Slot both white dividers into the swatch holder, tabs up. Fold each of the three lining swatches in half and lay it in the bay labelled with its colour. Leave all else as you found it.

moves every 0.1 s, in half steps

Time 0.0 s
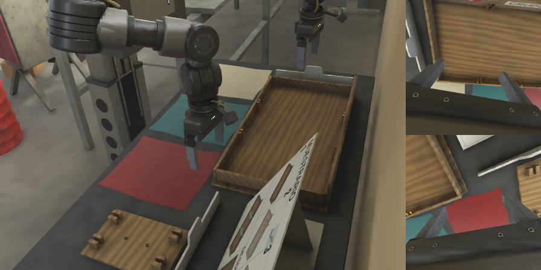C537 R492655434500600500447500415110e437563422 L573639526500600500447500415110e557553583

hold
R500496500 L500496500
R500484500e500484500 L500484500e500484500
R500468500e500468500 L500468500e500468500
R499452502e500454500 L499452502e500454500
R499444502e497450501 L499444502e499450502
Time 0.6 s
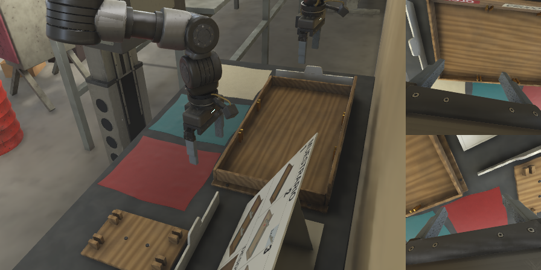C537 R492649434500600500447500415110e437557423 L573633526500600500447500415110e557548583

R499448502e497452501 L497448501e499452502
R500456500e500456500 L500454500e500456500
R500456500e500456500 L500456500e500456500
R501454498e500456500 L501456498e500454500
R499456502e500456500 L500458500e500456500
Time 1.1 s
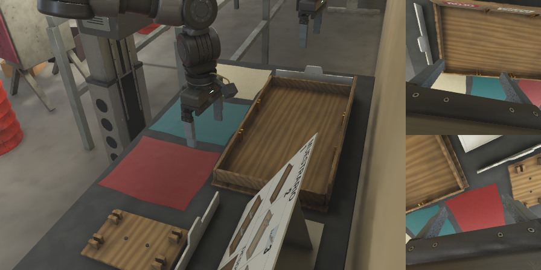C537 R492638434500600500447500415110e437546423 L573622526500600500447500415110e557536583

R499454502e500454500 L499454502e500454500
R499454502e500454500 L499454502e500454500
R500460500e500458500 L500460500e500458500
R500470500e503464499 L500470500e503466499
L500484500e503480499
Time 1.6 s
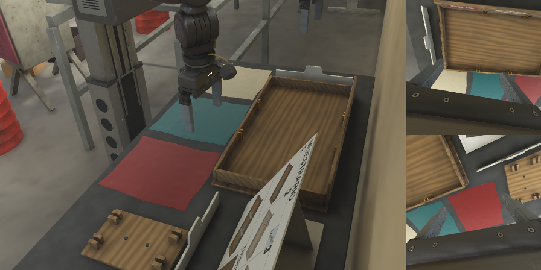C537 R492627434500600500447500415110e437535423 L573611526500600500447500415110e557526583

R500496500
hold
hold
hold
hold
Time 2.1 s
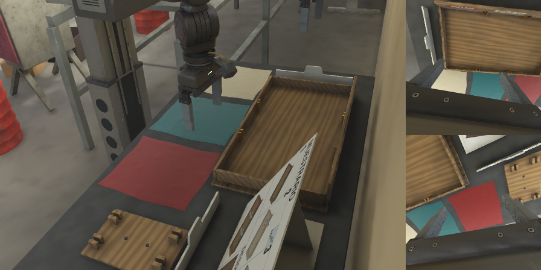C537 R492626434500600500447500415110e437534422 L573610526500600500447500415110e557525583

L505514515500498500495
L512532532500496500485
L520554553500496500500
L527566566500494500484
L529574574500492500500
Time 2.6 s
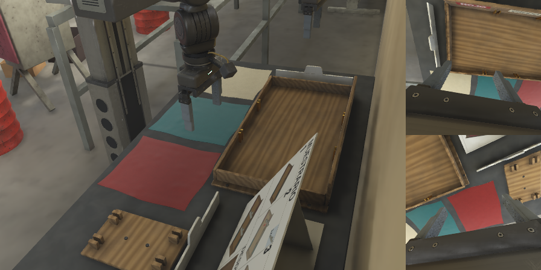C537 R492626434500600500447500415110e437534422 L577622536500600500451500413084e562530591

L529576577500492500489
L529576574500494500500e523544560
L529578574500494500490e518540557
L529578574500492500500
L529576574500492500489
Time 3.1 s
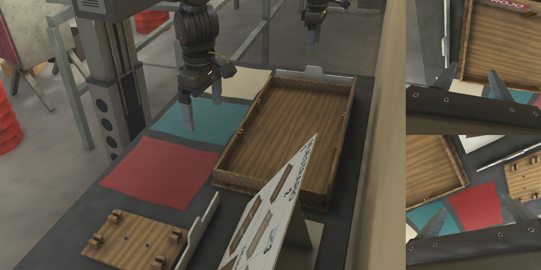C537 R492626434500600500447500415110e437534422 L584641555500600500456500410056e568542605

L529574574500492500500
L529576574498492499491e510558559
L527576573500494500500e504560553
L526570571500494500495
L521558556501494498500
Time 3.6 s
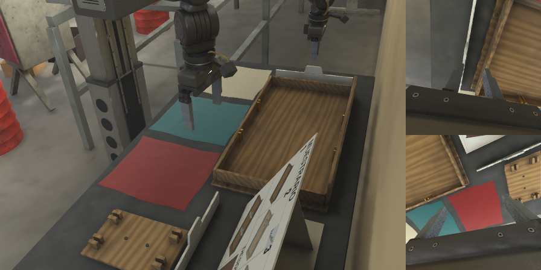C537 R492626434500600500447500415110e437533422 L591660574499600500462500408038e569555618

L514540540
L508520518
hold
hold
hold
hold
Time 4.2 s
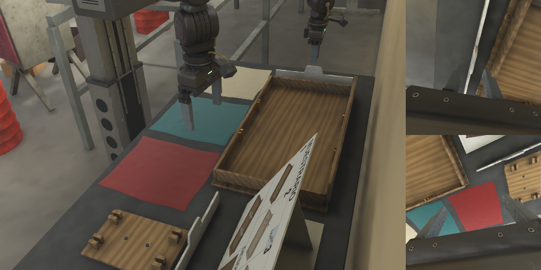C537 R492626434500600500447500415110e437534422 L593664577500600500463501407038e569559621

L500520500
L500542500497500501495
L500558500
L502558501500500500492
L500554500500500500500
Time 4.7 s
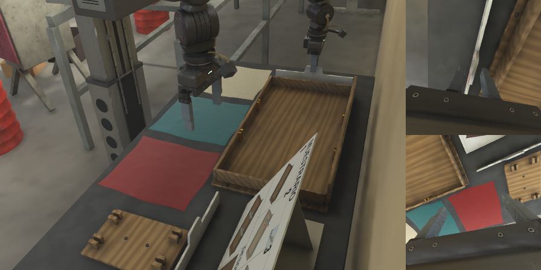C537 R492626434500600500447500415110e437534422 L593675577500600500463500407030e568566619

L500542500
L500524500
hold
L500500500
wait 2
L500500500500500500470
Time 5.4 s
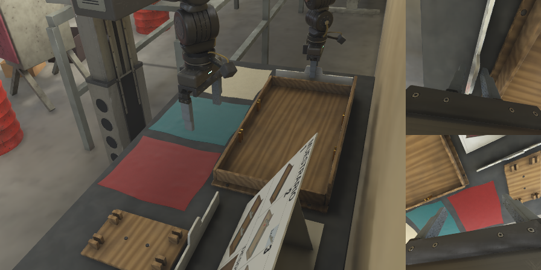C537 R492626434500600500447500415110e437534422 L593680577500600499463499407030e567571617

hold
hold
hold
hold
hold
L500488500
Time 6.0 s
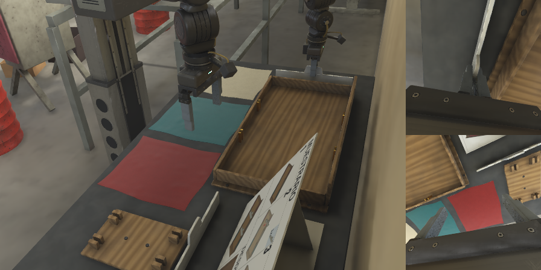C537 R492626434500600500447500415110e437534422 L593680577500600500463499407006e567571617

L500466500
L496438495e509454517
L484414488e511438518
L460420473e509442505
L434450455
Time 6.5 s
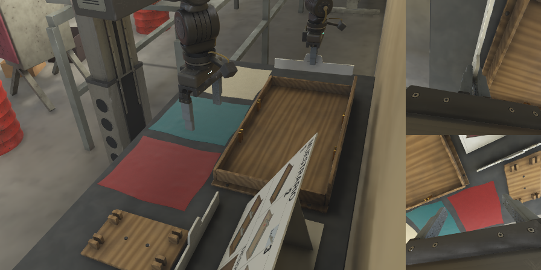C537 R492626434500600500447500415110e437534422 L590665575500600499463499407006e569560621

L419480437
L418492425502502501500
L425496418
L429498411e489506422
L439496405e484504415
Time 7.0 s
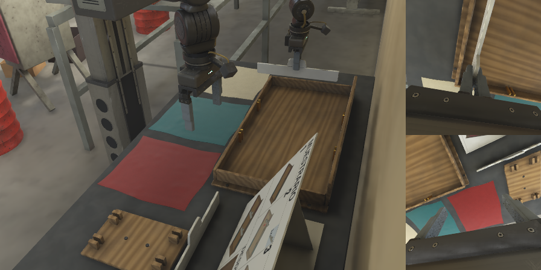C537 R492626434500600500447500415110e437534422 L571662556500600500462500407006e568560607

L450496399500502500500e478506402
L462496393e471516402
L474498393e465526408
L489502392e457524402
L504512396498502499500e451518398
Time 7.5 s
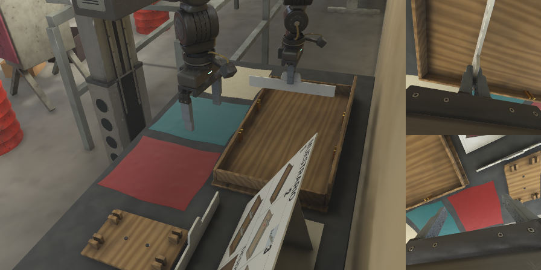C537 R492626434500600500447500415110e437534422 L562662530499600500461500408006e560564583

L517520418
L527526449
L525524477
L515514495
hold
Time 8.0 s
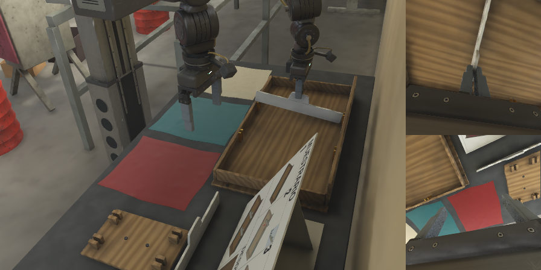C537 R492626434500600500447500415110e437534422 L567667517500600500461500408005e552569569

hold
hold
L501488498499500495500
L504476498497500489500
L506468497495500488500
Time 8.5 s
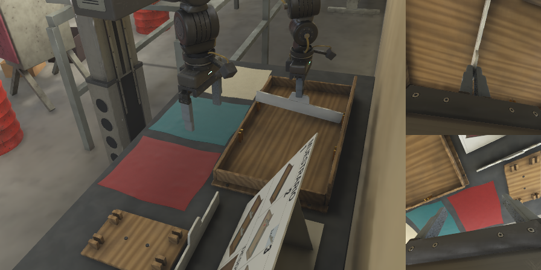C537 R492626434500600500447500415110e437534422 L567665517504600499460500408005e553567571

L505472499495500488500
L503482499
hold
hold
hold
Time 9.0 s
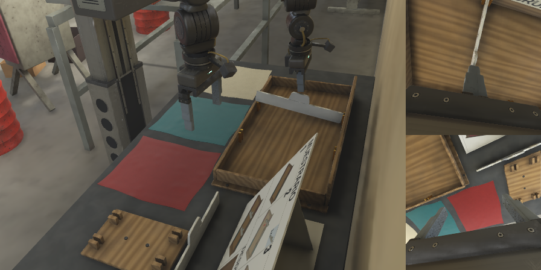C537 R492626434500600500447500415110e437534422 L568661517509600497461501408000e555564573

L500500500500500500530
hold
hold
hold
hold
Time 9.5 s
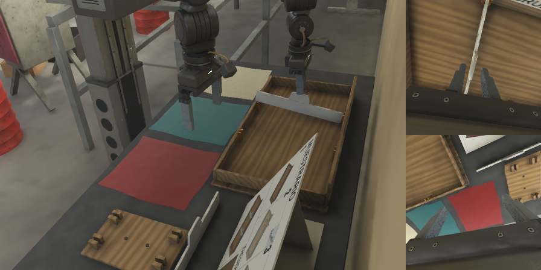C537 R492626434500600500447500415110e437534422 L568661517509600497461501408030e555564573

L499504502503500506500
L499508502506500513500
L499516502509500521500
L497520501510500527500
L495530501509500524500
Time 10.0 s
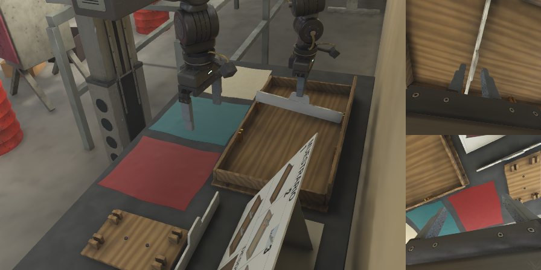C537 R492626434500600500447500415110e437534422 L568664517496600502460500408030e550568566

L492540502507500516500
L492544502
L495538501501500503500
L499524502
L502510501
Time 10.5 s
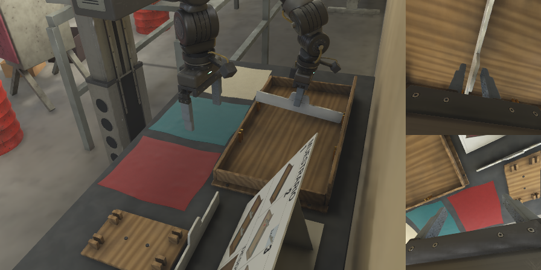C537 R492626434500600500447500415110e437534422 L566673517488599505460500408030e540577558

hold
hold
L499500502500500500470
hold
hold
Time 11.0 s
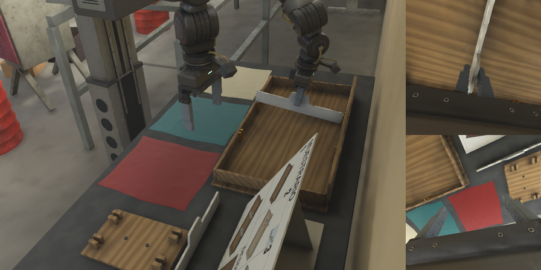C537 R492626434500600500447500415110e437534422 L566673517488599505460500408009e540577558

hold
hold
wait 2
L499490502499500495500
L496476502495500488500
L499466502493500484500
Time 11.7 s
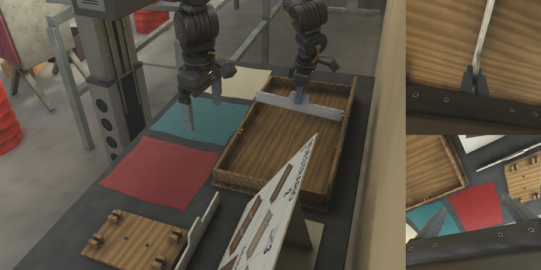C537 R492626434500600500447500415110e437534422 L566671517492600504460501408006e545574563

L503464502491500483500
L503476502494500487500
hold
L499498497
hold
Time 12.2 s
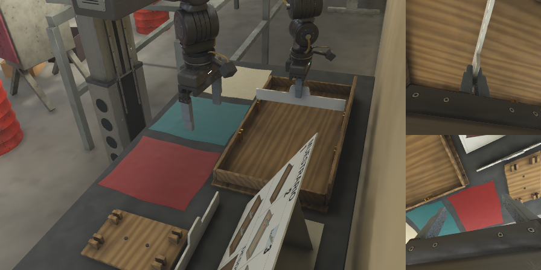C537 R492626434500600500447500415110e437534422 L566666518501600500461500408006e552570571

hold
L502500501
L503504499
L506506497
L506508497
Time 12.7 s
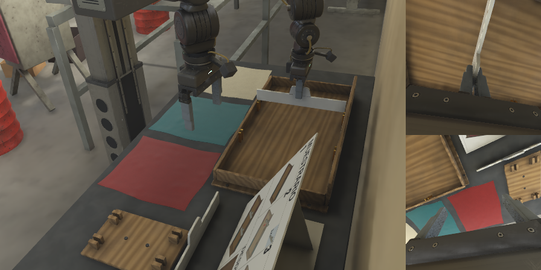C537 R492626434500600500447500415110e437534422 L567667517500600500460500408006e551571569

L505508499
L501512498
L500512500499502502500
L500512500
L502512501500500500500
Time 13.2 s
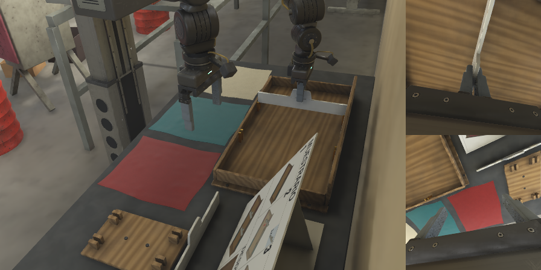C537 R492626434500600500447500415110e437534422 L568670517500600500460500408006e550573568

L500512500
L500512500
L500512500
L500512500
L500512500
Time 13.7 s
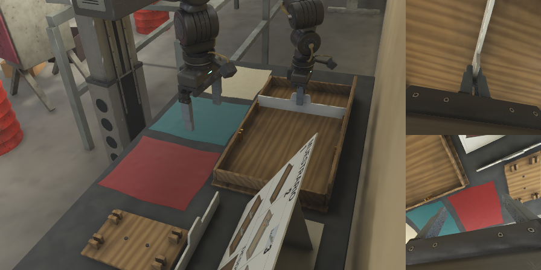C537 R492626434500600500447500415110e437534422 L568673517500600500460500408006e549575567

L500512500
L500512500
L500512500
L500510500
L500510500
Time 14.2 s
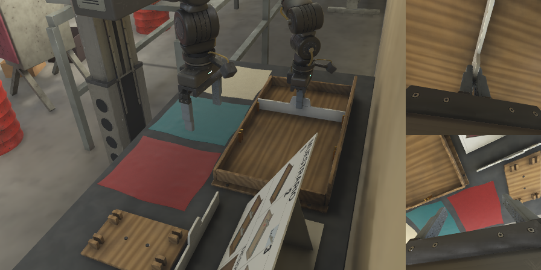C537 R492626434500600500447500415110e437534422 L568676517500600500460500408006e547578566

L502512501
L502512501
L500512500
L500516500
L500520500
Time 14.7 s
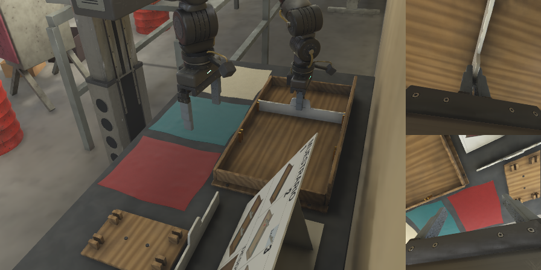C537 R492626434500600500447500415110e437533422 L568678517500600500460500408006e545579565

L500502500
hold
L503502499
hold
hold
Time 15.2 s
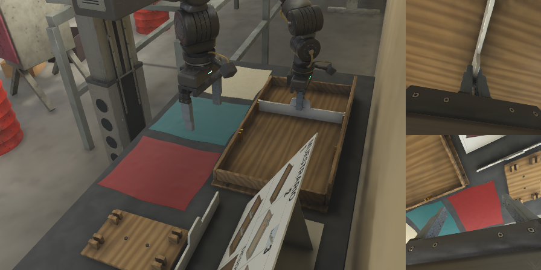C537 R492626434500600500447500415110e437534422 L568678517500600500460500408006e546579566

hold
L500502500500500500518
hold
hold
hold
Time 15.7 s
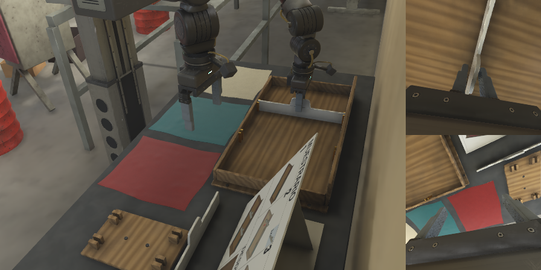C537 R492626434500600500447500415110e437534422 L568678517500600500460500408024e546579566

hold
hold
R499504495500494500496 L500486500500502500506
R496512486500482500500 L502464501500504500500
R494526471498466499486 L499438502500510500510
R489540455498450499500 L494414503500516500500
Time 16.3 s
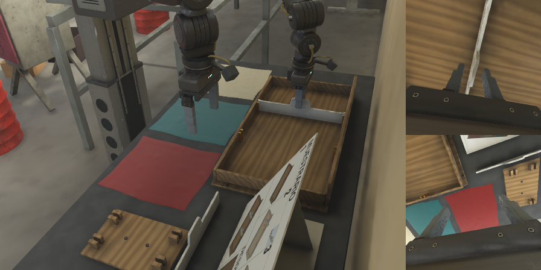C537 R492628431500600500458500409096e437535422 L568672517500600500457500410040e549575568

R485550443498436499489 L482412511502524501500
R485556438498428499500e490518494 L467432520502532501500
R484558435497424498489e492528493 L455460530501538503500e531462539
R485558434496422500500e492540493 L452478532499540502500
R485556434497422498489e486548492 L451486534500540500503
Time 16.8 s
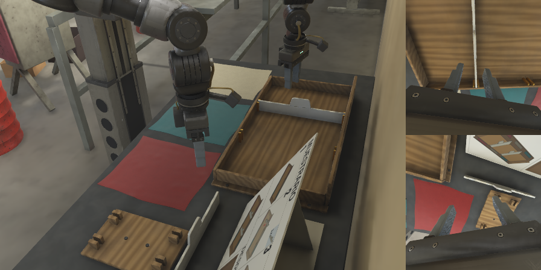C537 R488642416501600499518498402074e435542420 L560657522500600500434500425040e558563577

R486556436497424498500e490546494 L447490532502540501500
R484558435497424498488e495544497 L450488531502540501500
R485558434497422498500e501540503 L450486531501538503500
R484558435497424498491e503544502 L449488533499540502500
R487550442497430498500e502546504 L449488533500540500500
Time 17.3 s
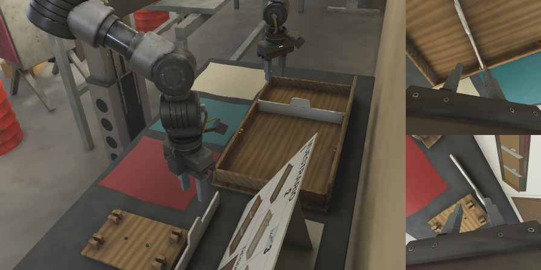C537 R485656401503600498570497429044e434553420 L548654529500600500414500448043e561560583

R492540454497442498496e507540504 L452486532500540500500
R492532465497456498500 L449488533502538501500
R496520479498474499500 L450486531502538501500
L450486531502540501500e502482501
L450486531500540500500e500470496
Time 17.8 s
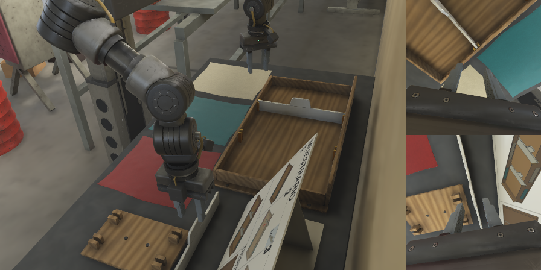C537 R483664391505600499592495461038e436560421 L534651537500600500401500484043e562557585

R500498500 L450488531500538500500e497470489
L449488533502538501500e497474489
L449486533502540501500
L450486531502540501500
L450486531499540502500
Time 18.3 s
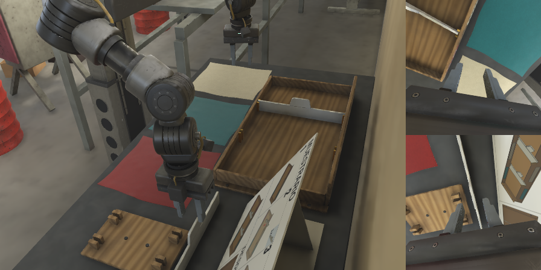C537 R483664391505600498592495461038e436560421 L521647545500600500402500519043e561551582

L455490530499536502500
L463492525502528501500
L474494517502520501500
L486496508
L497498501500502500500
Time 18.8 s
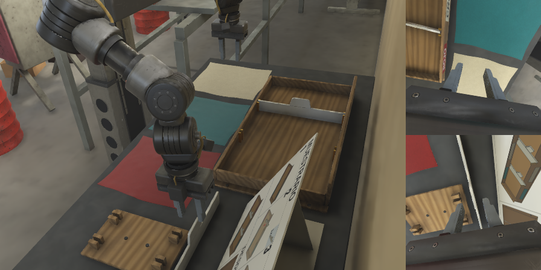C537 R483664391505600498592495461038e436560421 L513645550500600500408499540043e560551580

L500500500
hold
hold
hold
R498520499
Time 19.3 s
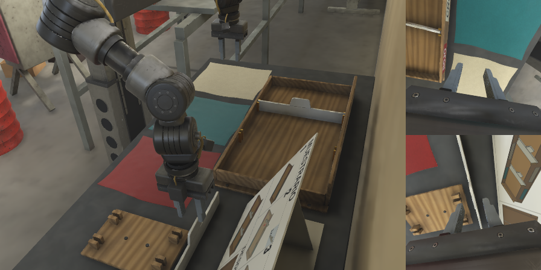C537 R483664391505600498592495461038e436560421 L513645550500600500408500540043e560551579

R498542499500498500496
R501558498
R504558498500500500493
R503554499
R502544501
